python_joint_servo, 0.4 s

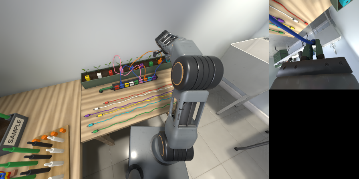R joints -2 21 84 -42 67 -67, 580 -98 225, 20 -61 -77, 96 -3 28, 13. Torso joints 343. Base. Head 1 53. Camera 14 168 603, 60 1 -80, 2 -100 0
arm.servo_j([-0.033, 0.373, 1.471, -0.725, 1.177, -1.163])
arm.gripper.move(0.013)
torso.move(0.343)
base.move(0.000, 0.000, 0.000)
head.move(0.017, 0.924)

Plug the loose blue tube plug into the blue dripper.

arm.servo_j([-0.102, 0.407, 1.175, -0.497, 1.413, -1.070])
arm.gripper.move(0.000)
